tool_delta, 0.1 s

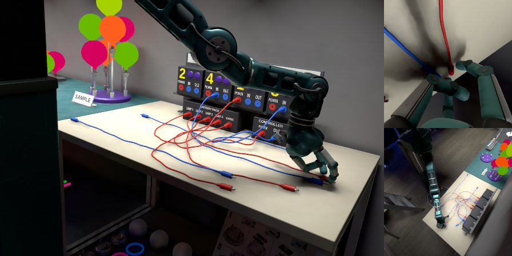R 370 351 797, 57 82 2, 82 -57 2, 40, tips 0 30 107, 24 14 153, -23 14 152. Base. Camera 367, 2 29 96, 100 -8 0

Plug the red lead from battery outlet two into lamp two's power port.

R500496506500500501501t500500500i500500500m499500501
